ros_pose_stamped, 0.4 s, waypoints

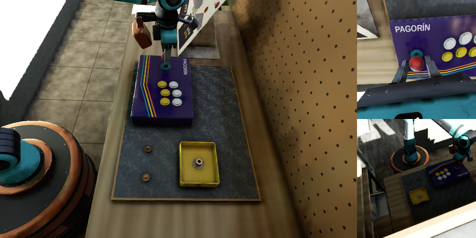R 742 28 112, 0 0 -100, -18 -98 0, 44. Camera 539 -540 600, 25 50 -83, 93 -35 8
pose: {position: {x: 0.7422, y: 0.0279, z: 0.1124}, orientation: {x: -0.996, y: 0.088, z: 0.000, w: 0.000}}
gripper: {position: 0.0438}

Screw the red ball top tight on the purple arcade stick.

pose: {position: {x: 0.7421, y: 0.0277, z: 0.1122}, orientation: {x: -0.996, y: 0.089, z: 0.000, w: 0.000}}
gripper: {position: 0.0237}
